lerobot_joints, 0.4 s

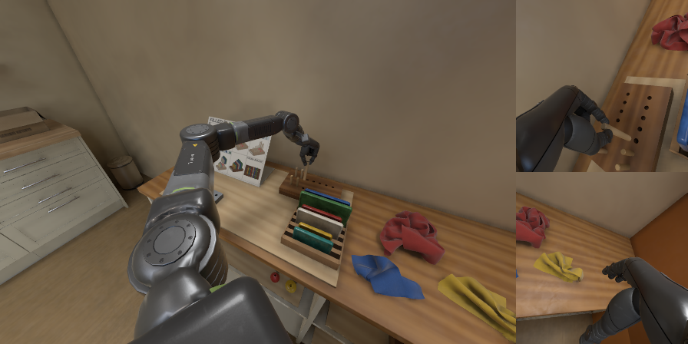R joints 111 49 -92 108 -106 79 -119, 504 -190 311, 0 0 -100, 100 0 0, 96, tips 15 -12 123, 21 106 124, 4 106 125, -13 107 122, -28 104 102. L joints 95 74 -93 77 97 -51 -10, 539 506 203, 5 -1 -100, -98 18 -5, 1, tips 16 -35 124, 18 -56 126, 7 -45 62, -10 -43 56, -22 -42 51. Torso joints 325. Base. Head 60 36. Camera 47 76 612, 40 70 -59, 86 -51 -2
{"right_j1.pos": 110.7, "right_j2.pos": 48.8, "right_j3.pos": -92.5, "right_j4.pos": 108.4, "right_j5.pos": -105.9, "right_j6.pos": 79.1, "right_j7.pos": -118.6, "right_grip.pos": 100, "right_thumb_x.pos": 14.9, "right_thumb_y.pos": -12.0, "right_thumb_z.pos": 123.1, "right_index_x.pos": 21.1, "right_index_y.pos": 105.6, "right_index_z.pos": 124.2, "right_middle_x.pos": 3.9, "right_middle_y.pos": 106.3, "right_middle_z.pos": 125.3, "right_ring_x.pos": -12.5, "right_ring_y.pos": 106.7, "right_ring_z.pos": 121.6, "right_little_x.pos": -28.1, "right_little_y.pos": 104.4, "right_little_z.pos": 102.2, "left_j1.pos": 94.7, "left_j2.pos": 74.3, "left_j3.pos": -93.3, "left_j4.pos": 76.7, "left_j5.pos": 97.2, "left_j6.pos": -50.6, "left_j7.pos": -10.1, "left_grip.pos": 1, "left_thumb_x.pos": 15.9, "left_thumb_y.pos": -34.6, "left_thumb_z.pos": 123.8, "left_index_x.pos": 18.0, "left_index_y.pos": -55.8, "left_index_z.pos": 125.9, "left_middle_x.pos": 6.5, "left_middle_y.pos": -45.2, "left_middle_z.pos": 62.2, "left_ring_x.pos": -10.0, "left_ring_y.pos": -43.1, "left_ring_z.pos": 55.8, "left_little_x.pos": -22.1, "left_little_y.pos": -41.5, "left_little_z.pos": 50.6, "t1.pos": 325.2, "forward.pos": 0.0, "left.pos": 0.0, "turn_left.pos": 0.0, "pan.pos": 59.6, "tilt.pos": 35.8}

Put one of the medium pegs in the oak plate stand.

{"right_j1.pos": 110.7, "right_j2.pos": 48.8, "right_j3.pos": -92.4, "right_j4.pos": 108.4, "right_j5.pos": -105.8, "right_j6.pos": 79.1, "right_j7.pos": -118.6, "right_grip.pos": 100, "right_thumb_x.pos": 14.9, "right_thumb_y.pos": -12.0, "right_thumb_z.pos": 123.1, "right_index_x.pos": 21.1, "right_index_y.pos": 105.6, "right_index_z.pos": 124.2, "right_middle_x.pos": 3.9, "right_middle_y.pos": 106.3, "right_middle_z.pos": 125.3, "right_ring_x.pos": -12.6, "right_ring_y.pos": 106.7, "right_ring_z.pos": 121.6, "right_little_x.pos": -28.2, "right_little_y.pos": 104.3, "right_little_z.pos": 102.2, "left_j1.pos": 88.6, "left_j2.pos": 73.9, "left_j3.pos": -94.1, "left_j4.pos": 76.4, "left_j5.pos": 98.0, "left_j6.pos": -43.7, "left_j7.pos": -11.0, "left_grip.pos": 0, "left_thumb_x.pos": 18.1, "left_thumb_y.pos": -48.2, "left_thumb_z.pos": 119.0, "left_index_x.pos": 19.1, "left_index_y.pos": -41.5, "left_index_z.pos": 120.4, "left_middle_x.pos": 6.6, "left_middle_y.pos": -44.4, "left_middle_z.pos": 62.9, "left_ring_x.pos": -10.2, "left_ring_y.pos": -43.3, "left_ring_z.pos": 55.7, "left_little_x.pos": -21.8, "left_little_y.pos": -41.6, "left_little_z.pos": 50.4, "t1.pos": 325.3, "forward.pos": -0.1, "left.pos": 0.2, "turn_left.pos": 0.0, "pan.pos": 59.6, "tilt.pos": 35.8}
